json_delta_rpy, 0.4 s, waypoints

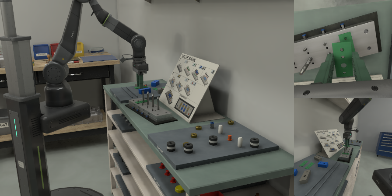R 300 -377 132, 1 1 -100, 59 81 1, 31. Base. Camera -1003 -1437 548, 76 59 -28, 61 -79 -3

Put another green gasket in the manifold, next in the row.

{"arm": {"position": {"x": -14.0, "y": -43.9, "z": -10.7}, "rotation": {"roll": -0.4, "pitch": 0.2, "yaw": 10.5}, "grip": 0.00}, "base": {"forward": 0.1, "left": 0.1, "turn_left": 0.0}}
